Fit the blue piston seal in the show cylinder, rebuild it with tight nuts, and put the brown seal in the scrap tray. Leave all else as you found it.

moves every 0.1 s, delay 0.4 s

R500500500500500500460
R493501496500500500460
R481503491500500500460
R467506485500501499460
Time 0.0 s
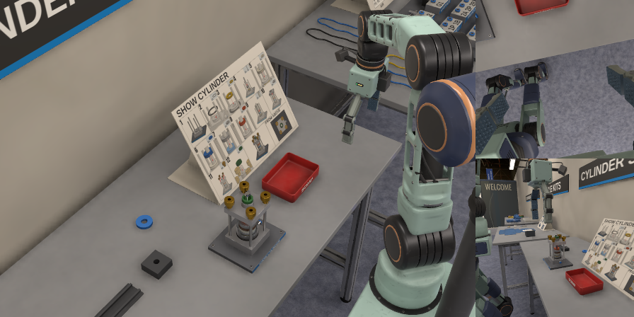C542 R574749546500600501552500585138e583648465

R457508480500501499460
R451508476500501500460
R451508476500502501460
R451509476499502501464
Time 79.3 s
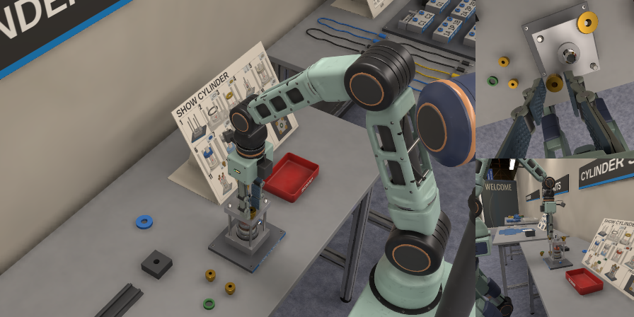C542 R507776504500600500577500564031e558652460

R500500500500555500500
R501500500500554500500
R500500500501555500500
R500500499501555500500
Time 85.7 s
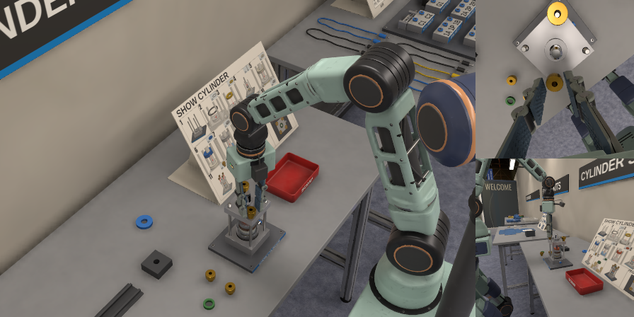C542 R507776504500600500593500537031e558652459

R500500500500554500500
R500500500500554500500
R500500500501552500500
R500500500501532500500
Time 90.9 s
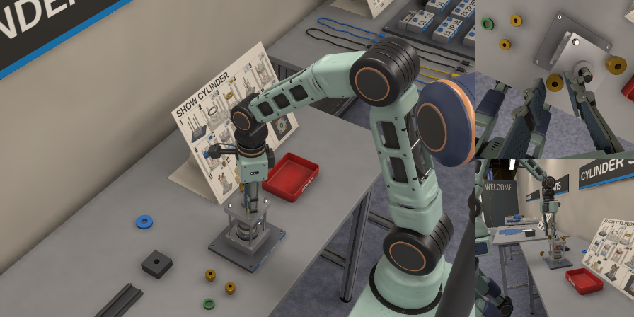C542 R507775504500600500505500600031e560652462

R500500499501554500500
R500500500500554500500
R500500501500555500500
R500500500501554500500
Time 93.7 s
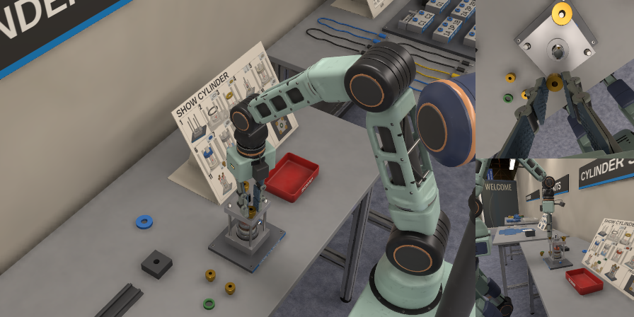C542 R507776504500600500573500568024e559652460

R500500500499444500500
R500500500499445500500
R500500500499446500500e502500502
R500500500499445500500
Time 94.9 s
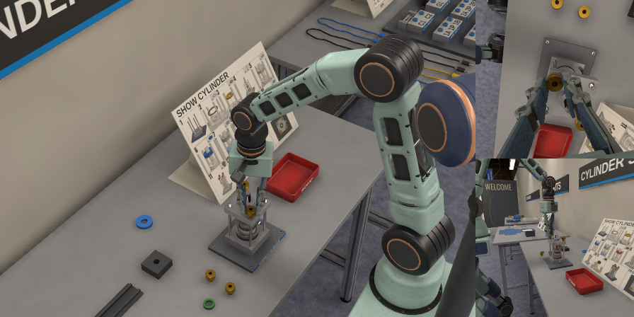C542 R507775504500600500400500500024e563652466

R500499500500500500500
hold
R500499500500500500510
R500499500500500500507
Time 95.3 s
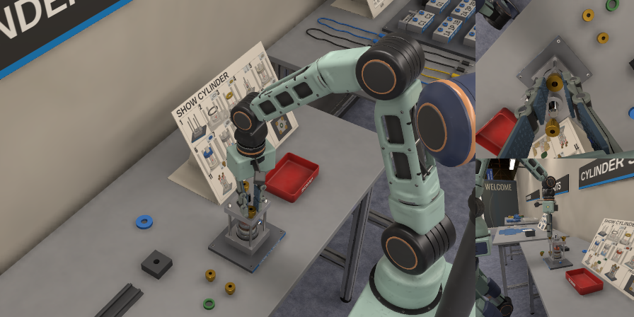C542 R507775504500600500412500453024e564652467

R500499500500504500500
R500501500500523500500
R500501500500544500500
R500500499500553499500
R500500500501554499500
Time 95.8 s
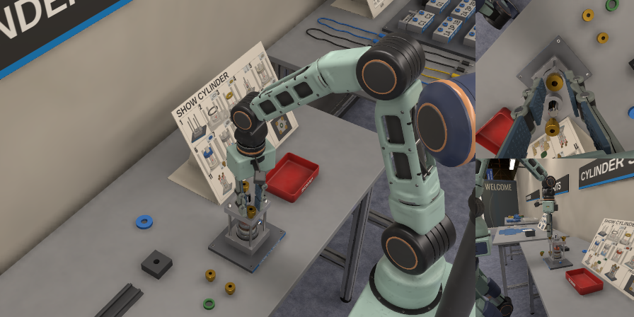C542 R507775504500600500411500454031e564652467

R500500500501555500500
R500500500500555500500
R500500500500555500500
R500501500501554500500
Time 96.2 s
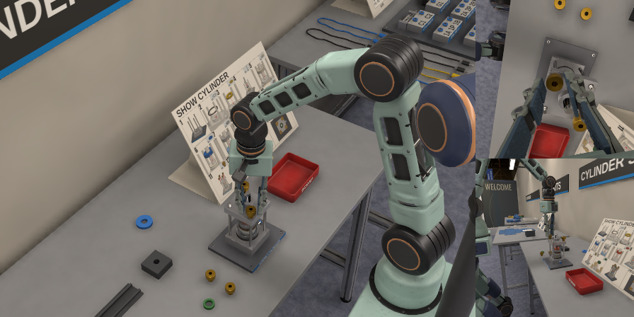C542 R507775504500600500404500527031e563652465

R500500499501555500500
R500500500500554500500
R500500501500554500500
R500500500500555500500
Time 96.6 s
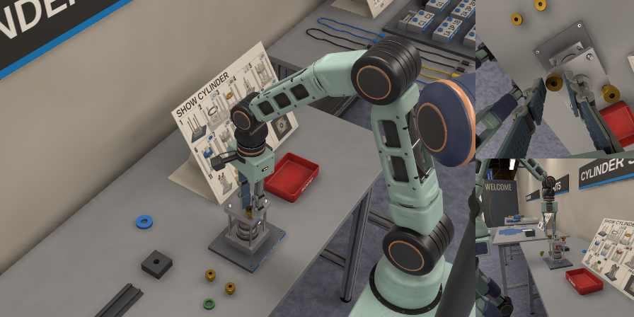C542 R507775504500600500455500589031e561651463

R500500499500556500500
R500500500501556499500
R500500500501555499500
R500500500500554500500
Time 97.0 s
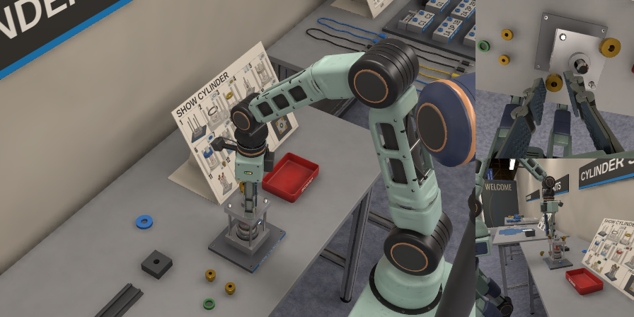C542 R507775504499600500535500594031e560651461

R500500500500555501500
R500500500501556500500
R500500500501554500500
R500500500501555500500
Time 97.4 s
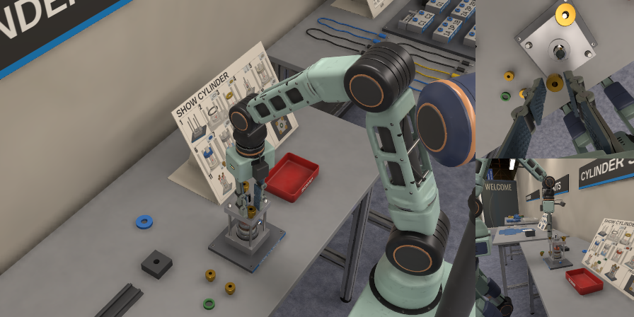C542 R507775504500600500588499547031e558652459

R500500500501555500500
R500500500501555500500
R500500500501555501500
R500500500501552501500
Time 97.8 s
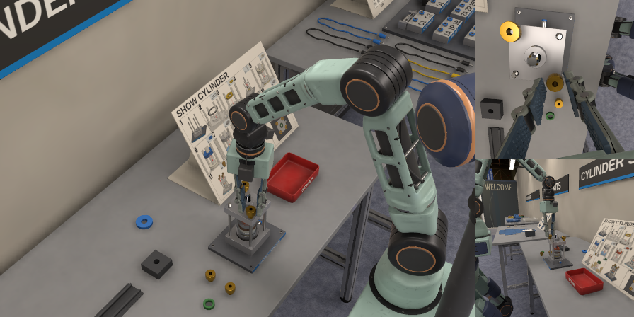C542 R507775504500600500590500456031e556652456

R500500499500532500500
R500500500500510500485
R500500500500501500500
R500500500500496500500
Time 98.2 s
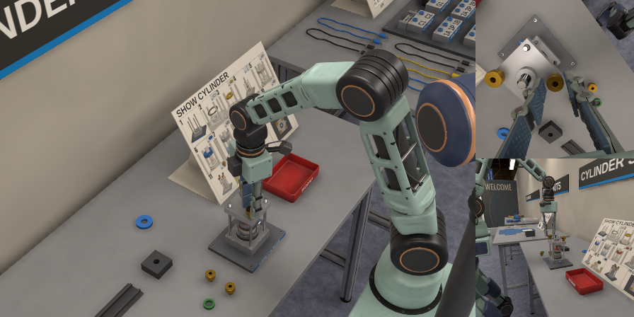C542 R507776504500600500530500405031e554652454

R500500500500476500500
R500500500499456500500
R500500500499446499500
R500499500499444499490
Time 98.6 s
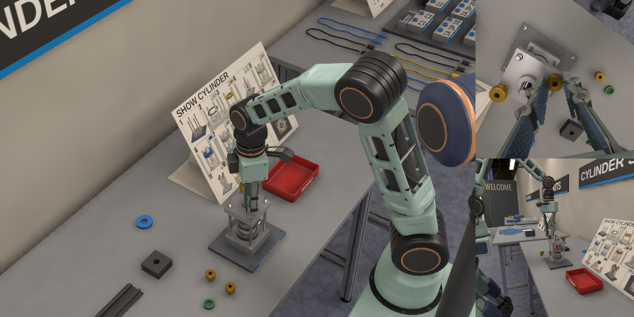C542 R507776504500600500521500402024e554653453

R500499500499445500500
R500499500499446500500
R500499500499445500500
R500499500499445499500
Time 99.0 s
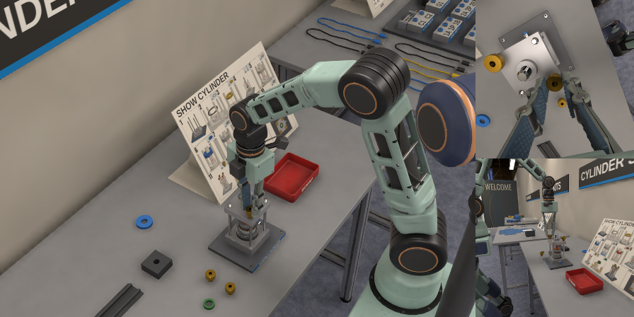C542 R507775504500600501583500444023e556652456

R500499500499444499500e501500503
R500499501499446500500
R500498500499446500500
R500498500500444500500
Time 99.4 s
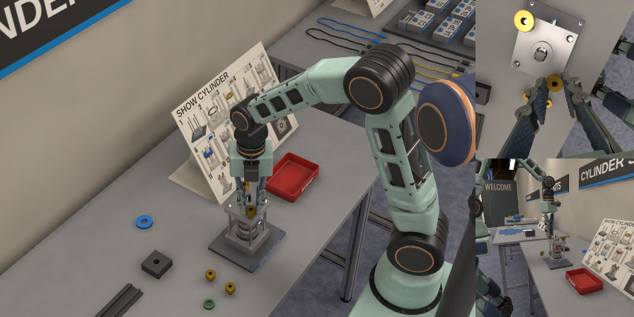C542 R507775504500600501597500523023e558652459

R500498500500444500500
R500498500499445500500
R500498500499445500500
R500498500499446500500
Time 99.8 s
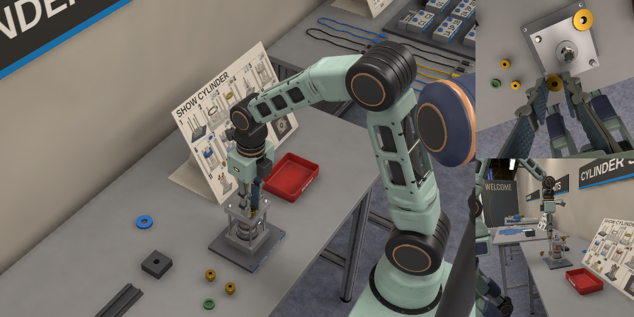C542 R507775504500600500549500587023e560651460

R500497500499446500500
R500497500499444500500
R500497500499445500500
R500497500499445500500
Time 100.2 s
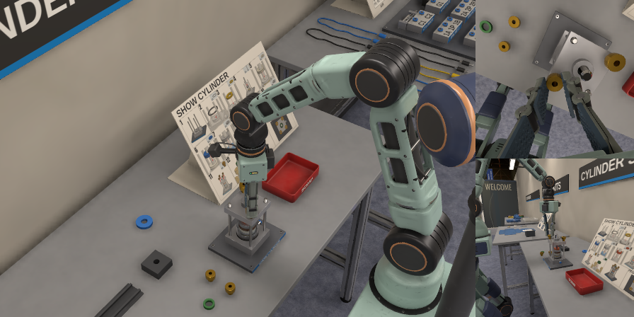C542 R507775504500600500469499595023e561651462

R500497500499444500500
R500497500499444500500
R500496500500444500500
R500496500500449501500
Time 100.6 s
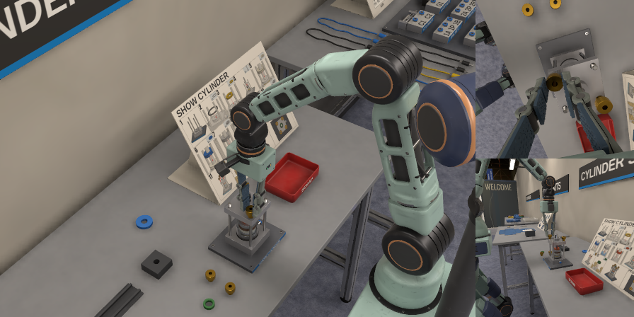C542 R507775504500600500409500541023e563651464

R500496500500468501500
R500498500500489500500
Re497500497
hold
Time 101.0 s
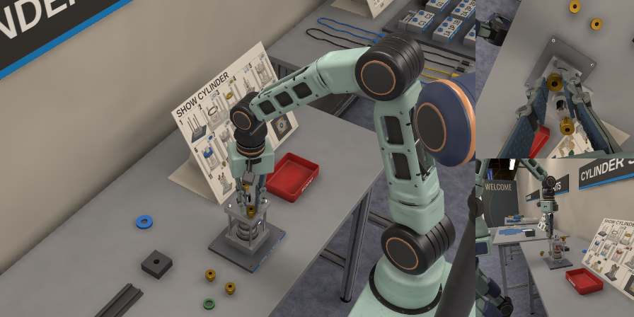C542 R507775504500600500408500461023e564651467

hold
R501489500500501500500
R499479499500504500500
R489480497500518500500
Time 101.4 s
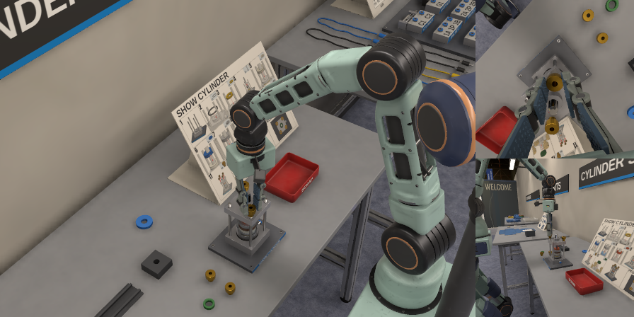C542 R507774504500600500412500452023e564651466

R476490496500533500500
R464506494500542499500
R457521491500547499500
R458533491501550500500
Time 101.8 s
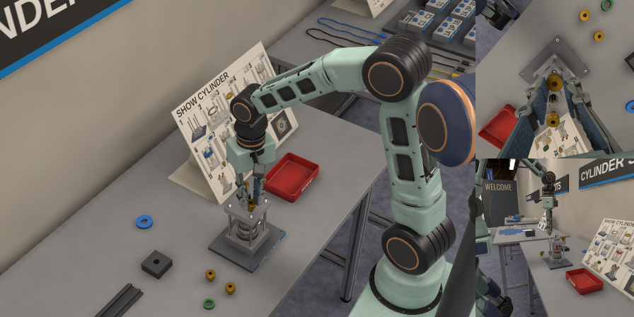C542 R505768504499600500407500464023e566650463

R464540493501551501500
R469544493501551501500
R472547494501551501500
R474549495501551501500
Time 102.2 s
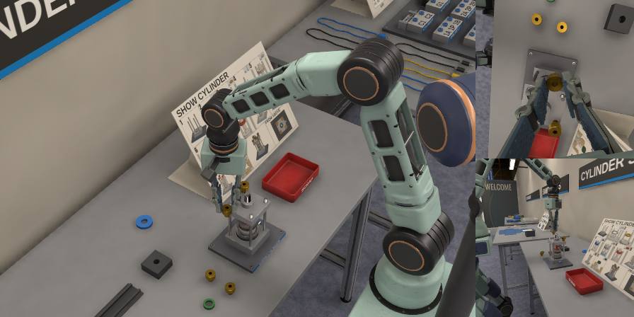C542 R490773501501600499402501522023e556654467

R477546495501548501500
R483542496501545501500
R490535498502540501500
R496524500501524501500
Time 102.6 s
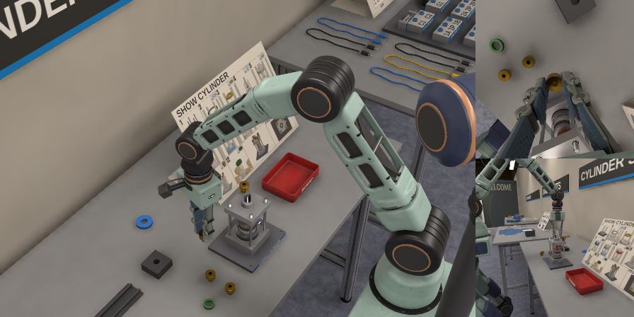C542 R476795498501600499453501588023e533668468

R499517500500510501500
R500509501
hold
hold
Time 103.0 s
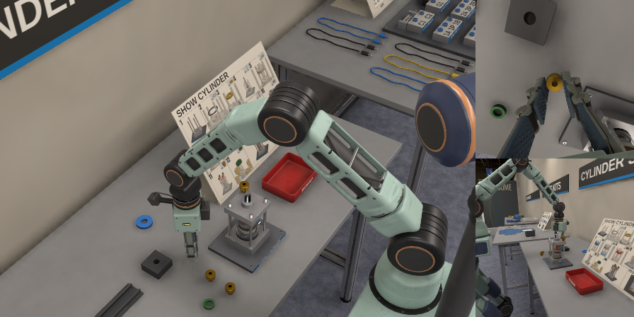C542 R470810497500600500506500600023e521678466

R501501500
R501501500500500499514
hold
hold
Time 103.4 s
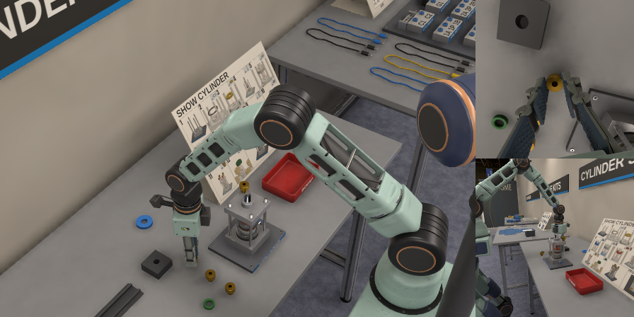C542 R470812497499600500508500600023e521678467

R500499500
R500497500
R500489500500502500500
R500480501500508500500
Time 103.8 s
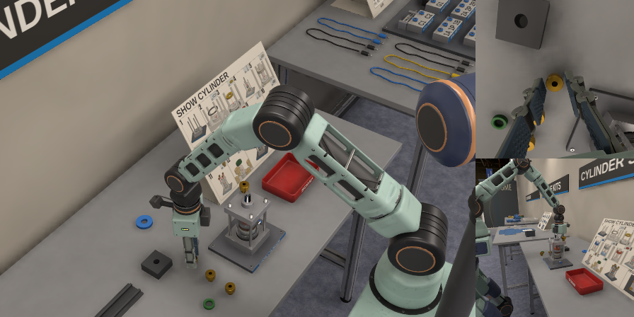C542 R470812497500600500508500600037e521679466

R503472503501524500500e508486484
R506467505501541500500e509484479
R509466507500548500500e511485482
R510467510500550500500
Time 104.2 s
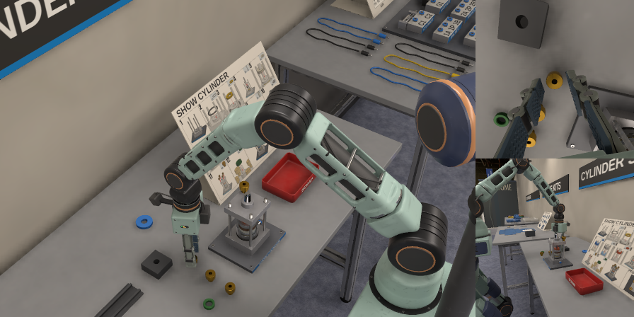C542 R470809497500600500511500599037e521677466

R511467512501551500500
R513466512501552500500
R514468512500551500500
R514469513500552500500
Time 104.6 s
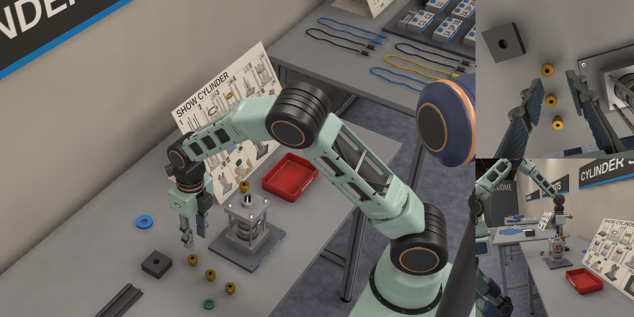C542 R474795500500600500566500575037e526671459

R515470515501553499500
R518473516501553499500
R521478519500553500500
R524482521500552500500e501499494
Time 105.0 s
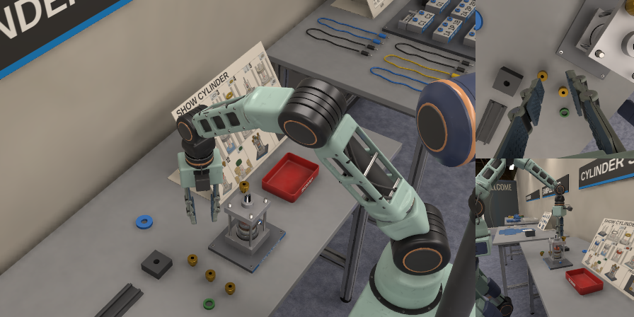C542 R480779506499600500600501496037e532664452

R525484523501552500500
R525487522501551500500
R527492524500551500500
R525499523500548500500
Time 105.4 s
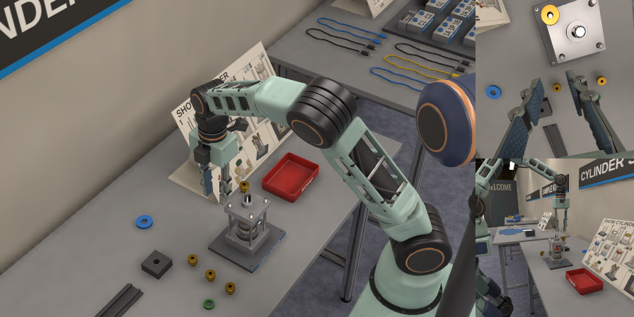C542 R489769514500600500566500425037e535662449

R517513517501541499500
R509525509501531499500
R504528504500517500500
R502523501500505500500
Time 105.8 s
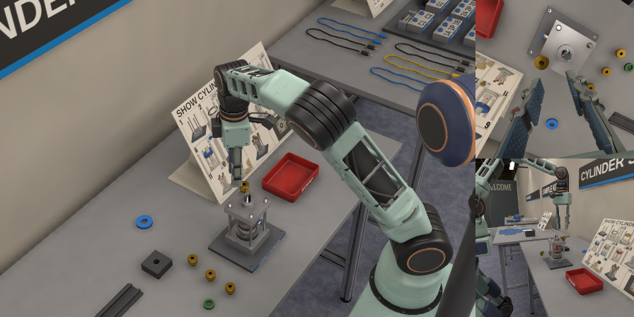C542 R499765523499600499504499400037e534663449

R501513500
hold
hold
hold
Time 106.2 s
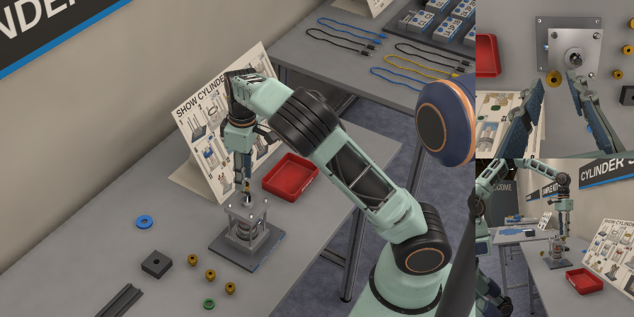C542 R503775526500600499467499406037e527668450

R500500500500500500479
R500499501500496500500
R500499501500477500500
R500500500500456500500e511491507
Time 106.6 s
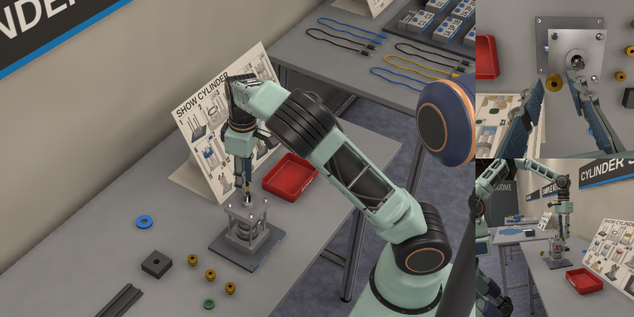C542 R503777526500600499467500406037e526669451

R500500500499447500500
R500500500499445500500
R500500500499445500500
R500500500499445500490
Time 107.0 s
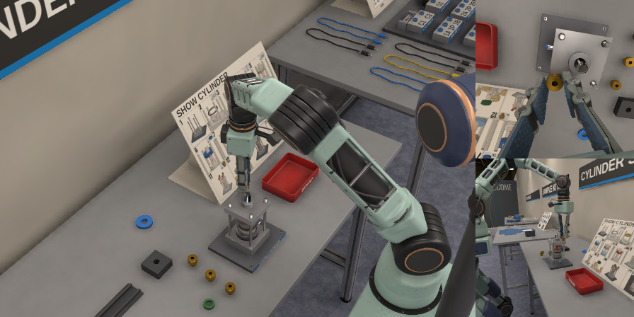C542 R503776526500600500500500400024e529667453

R500501500499445499500
R500501501499445499500
R500501501498445499500
R500501501498445499500e509497510
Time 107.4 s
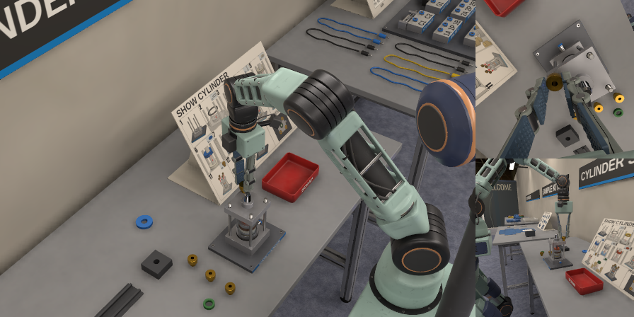C542 R503776526500600501574500433023e536663458

R500501501499446500500
R500501500499445500500
R500501501499446500500
R500501500499445500500
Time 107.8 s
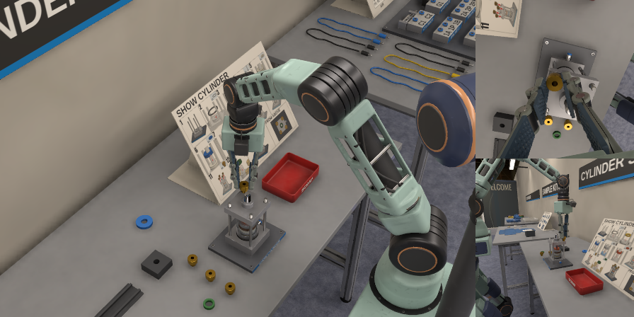C542 R503776526500600500600500499023e540661462

R500501500499445500500
R500501500499445500500
R500501500499445500500e506499508
R500501500499446500500
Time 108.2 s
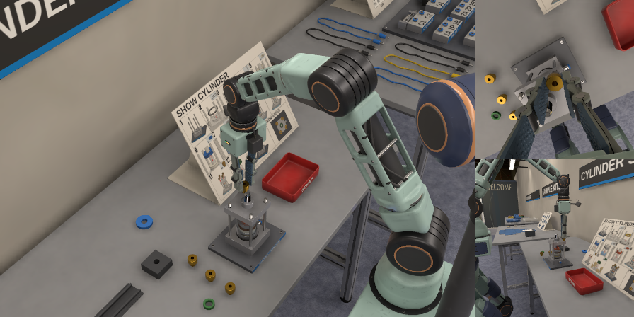C542 R503776526500600501560500580023e546659467

R500501500499446500500
R500501500499446500500
R500501500499446499500
R500501500499445499500
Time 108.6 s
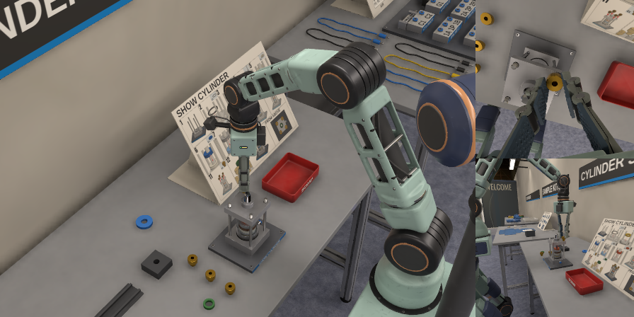C542 R503776526500600501480499598023e549658470

R500501500498446500500
R500501500498444500500
R500501500499445500500e504501506
R500501500500449500500
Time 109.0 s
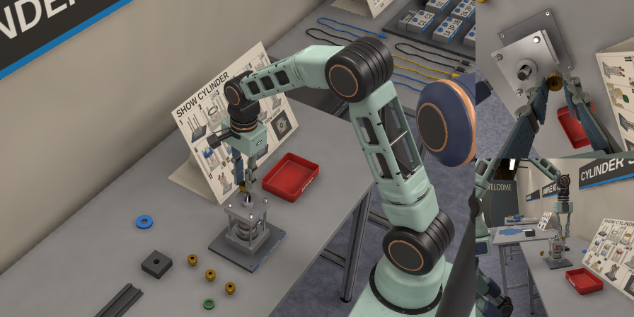C542 R503776526500600501415499553023e553658474

R500501500500468500500
R500501500500489500500
hold
hold
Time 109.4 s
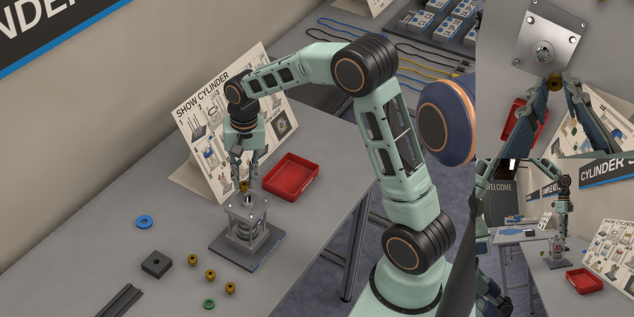C542 R503776527500600500402500483023e555658477

R500501500500501500510
R500501500500504500508
R500500500500523500500
R500500499500544500500
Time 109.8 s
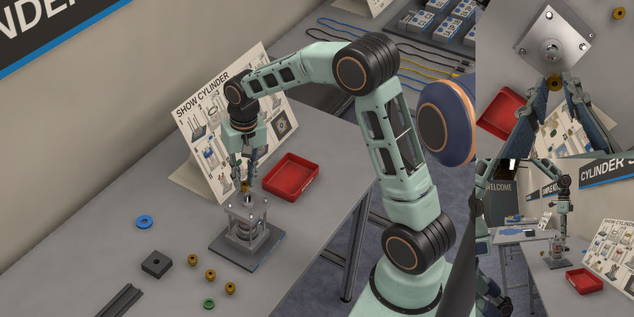C542 R503776527500600500407500464023e556658478

R500500500501554500500
R500500500501554499500
R500500500500556500500
R499500500500555500500
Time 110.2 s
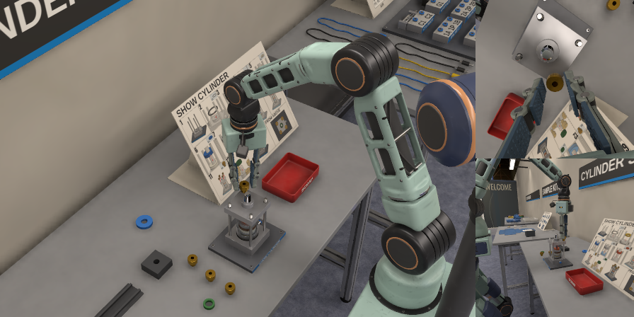C542 R503776526500600500400500499031e555658476

R500500501501555500500
R500500500501555499500
R500500500500555500500
R500500501501554500500
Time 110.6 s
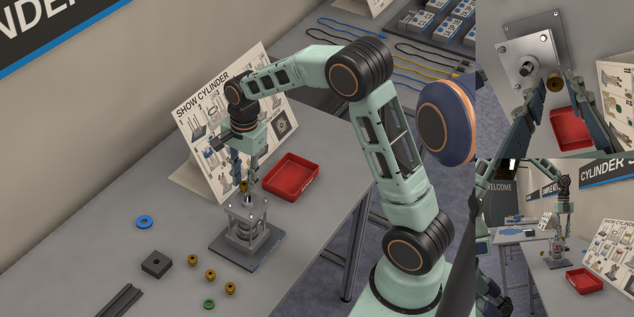C542 R503776526499600500424500565031e553658474

R500500500501555500500
R499500499500555500500
R500500500500555500500e488503490
R500500501501555500500
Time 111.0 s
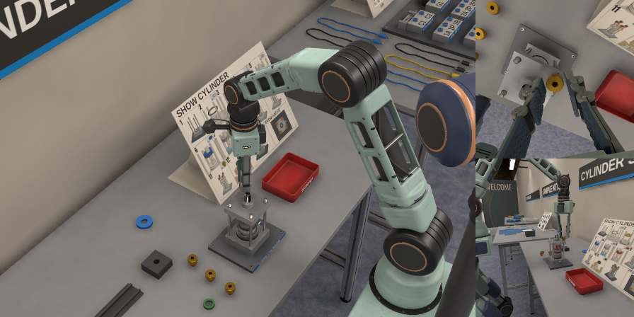C542 R503776527500600500497500600031e549658471

R500500500501555500500
R501499500501555500500
R500500500500554500500
R500500499500554500500
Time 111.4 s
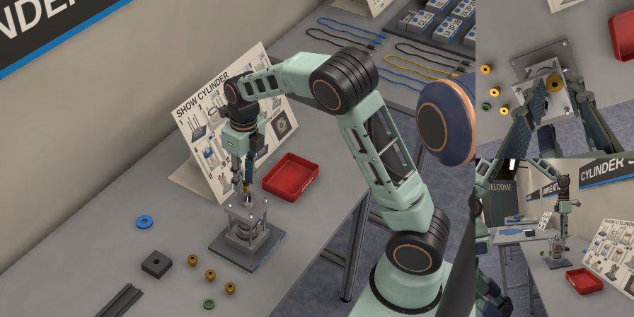C542 R503776526500600500579500562031e544659466

R500500500501554500500
R500500500501555500500
R500500500501556500500e485509487
R500500500501555500500
